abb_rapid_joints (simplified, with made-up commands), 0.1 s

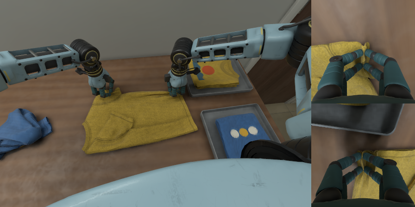R joints 94 46 -115 105 -93 68 59, 452 -191 13, 0 0 -100, -100 0 0, 0, tips 19 -10 128, 19 6 127, -19 8 128, -19 -8 128. L joints 93 24 -114 79 -83 67 22, 525 112 13, 0 0 -100, 85 -52 0, 0, tips 19 9 128, 19 -6 127, -19 -8 128, -19 8 128. Torso joints 679. Base. Head -14 60. Camera 117 -17 542, 48 -12 -87, -25 -97 0
T_ROB_R: MoveAbsJ [94.4,46.1,-115.5,104.9,-93.1,67.7,58.6], v10, fine, tool0;
T_ROB_R: g_MoveTo 0.0;
T_ROB_R: Set_thumb [18.6,-9.9,127.8];
T_ROB_R: Set_index [18.6,5.9,126.6];
T_ROB_R: Set_middle [-18.6,7.7,127.7];
T_ROB_R: Set_ring [-18.6,-8.0,127.6];
T_ROB_L: MoveAbsJ [92.5,23.5,-114.4,78.8,-83.0,67.5,22.1], v10, fine, tool0;
T_ROB_L: g_MoveTo 0.0;
T_ROB_L: Set_thumb [18.9,9.3,127.9];
T_ROB_L: Set_index [18.6,-6.2,126.7];
T_ROB_L: Set_middle [-18.6,-7.8,127.6];
T_ROB_L: Set_ring [-18.6,7.8,127.6];
Set_torso [679.1];
Set_base [0.0,0.0,0.0];
Set_head [-14.3,60.1];

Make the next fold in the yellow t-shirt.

T_ROB_R: MoveAbsJ [94.3,45.8,-115.5,104.6,-93.1,67.8,58.5], v20, fine, tool0;
T_ROB_R: g_MoveTo 0.1;
T_ROB_R: Set_thumb [18.7,10.2,116.7];
T_ROB_R: Set_index [18.6,-21.9,107.5];
T_ROB_R: Set_middle [-18.6,-22.0,107.5];
T_ROB_R: Set_ring [-18.6,22.1,107.4];
T_ROB_L: MoveAbsJ [92.6,23.6,-114.3,78.9,-82.8,67.7,22.1], v20, fine, tool0;
T_ROB_L: Set_thumb [18.9,-11.6,115.9];
T_ROB_L: Set_index [18.6,21.8,107.6];
T_ROB_L: Set_middle [-18.6,22.1,106.6];
T_ROB_L: Set_ring [-18.6,-22.1,107.5];
Set_base [0.2,0.0,0.0];
Set_head [-14.5,60.1];
